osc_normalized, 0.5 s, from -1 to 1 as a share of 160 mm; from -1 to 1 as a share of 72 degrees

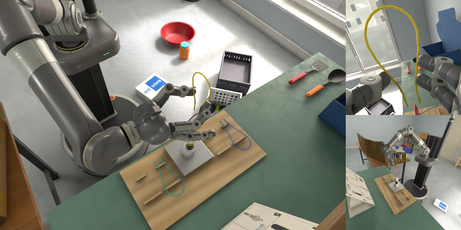R 679 117 348, 11 99 -1, 94 -10 -32, 36, tips 0 -31 175, 30 28 178, 0 29 178, -30 95 176. Base. Camera 930 -173 841, -43 36 -83, 62 78 2

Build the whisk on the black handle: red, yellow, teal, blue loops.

[-0.002, 0.000, -0.172, -0.006, -0.002, -0.014, 0.72, 0.000, 0.000, 0.000, 0.000, 0.000, 0.000, 0.000, 0.000, 0.000, 0.000, 0.000, 0.000, 0.000, 0.000, 0.000]
